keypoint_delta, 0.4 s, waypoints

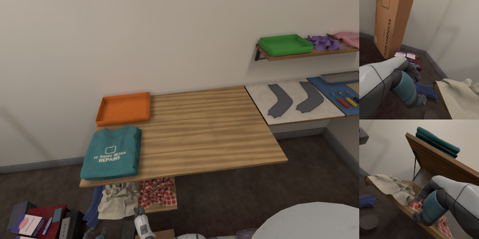R -287 1128 345, -20 81 55, -30 -58 76, 36, tips 21 30 153, 30 86 155, 6 86 155. L -567 1219 312, -7 58 81, 100 0 9, 49, tips 21 -23 153, 30 -93 155, 6 -93 154. Base. Camera 1660, -5 71 71, 100 6 0

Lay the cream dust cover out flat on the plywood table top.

R500500500501503497499497503t500500500 L501505502504495503495496502t500500500i500500500m500500500 B500500500
